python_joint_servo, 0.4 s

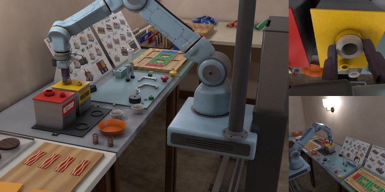R joints 1 47 23 77 -39 71 -9, 656 124 147, 0 -1 -100, 26 -97 1, 37. Torso joints 514. Base. Camera -178 1432 688, 32 -87 -38, -94 -34 -1
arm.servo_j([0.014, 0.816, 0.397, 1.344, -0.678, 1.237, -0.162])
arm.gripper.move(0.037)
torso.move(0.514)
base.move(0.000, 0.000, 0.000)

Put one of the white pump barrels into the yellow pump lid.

arm.servo_j([0.014, 0.813, 0.397, 1.343, -0.678, 1.241, -0.164])
arm.gripper.move(0.051)
